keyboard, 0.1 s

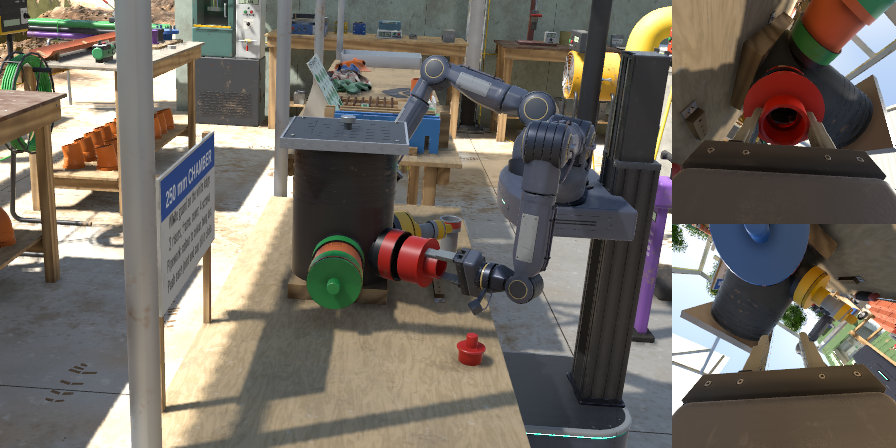R 163 554 2228, -6 0 -100, 77 64 -5, 43. L 257 642 1754, -82 2 57, -29 -87 -39, 60. Base. Camera 1420, 1 30 95, 100 -4 0

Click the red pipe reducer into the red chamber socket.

L> x10
